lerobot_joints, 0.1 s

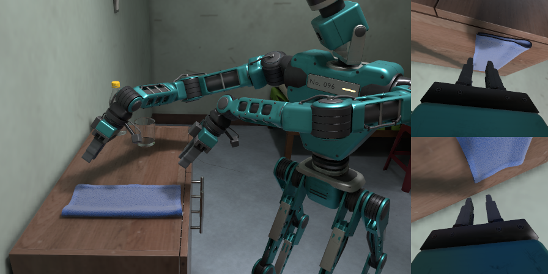R joints 56 54 -47 77 43 -72 69, 611 -476 106, 52 -30 -80, 74 63 24, 30. L joints 89 -17 -100 76 -121 59 -117, 426 -262 108, 44 -42 -79, 68 73 0, 30. Torso joints 161. Camera 1084 447 619, -66 -63 -41, -70 72 3
{"right_j1.pos": 56.4, "right_j2.pos": 54.3, "right_j3.pos": -47.2, "right_j4.pos": 76.5, "right_j5.pos": 42.8, "right_j6.pos": -72.2, "right_j7.pos": 68.9, "right_grip.pos": 32, "left_j1.pos": 89.5, "left_j2.pos": -17.5, "left_j3.pos": -100.2, "left_j4.pos": 76.5, "left_j5.pos": -121.5, "left_j6.pos": 58.7, "left_j7.pos": -117.1, "left_grip.pos": 32, "t1.pos": 161.1}

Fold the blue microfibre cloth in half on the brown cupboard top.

{"right_j1.pos": 60.5, "right_j2.pos": 55.3, "right_j3.pos": -46.8, "right_j4.pos": 80.8, "right_j5.pos": 45.9, "right_j6.pos": -82.4, "right_j7.pos": 66.0, "right_grip.pos": 32, "left_j1.pos": 93.8, "left_j2.pos": -14.5, "left_j3.pos": -95.7, "left_j4.pos": 82.0, "left_j5.pos": -114.8, "left_j6.pos": 65.0, "left_j7.pos": -119.1, "left_grip.pos": 32, "t1.pos": 160.9}
